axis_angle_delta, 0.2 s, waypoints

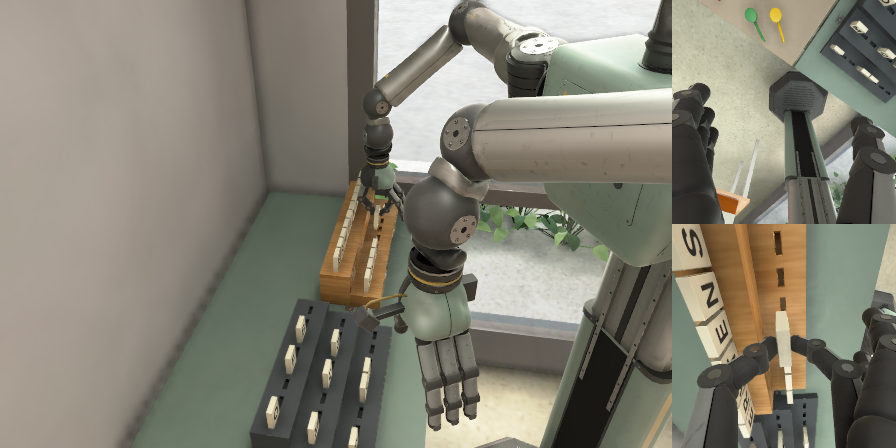R 238 -594 951, -1 0 -100, -88 48 1, 6, tips 0 -13 144, 23 77 145, 0 11 146, -23 78 145. L 477 163 1250, 0 0 -100, 0 -100 0, 126, tips 0 76 145, 23 -74 147, 0 -74 147, -23 -74 147. Base. Camera 712 567 1796, -24 -78 -58, -95 31 -2

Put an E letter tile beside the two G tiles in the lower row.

right position: -0.1 -0.2 -4.0; rotation: -0.40 0.91 -0.12 0.4; gripper: 0.0; thumb: 0.0 1.3 -0.6; middle: 0.0 -2.2 -1.0; ring: 0.0 0.0 0.0
left position: 0.1 0.0 0.0; rotation: -0.76 -0.59 -0.27 0.1
base: 0.0 0.0 0.0
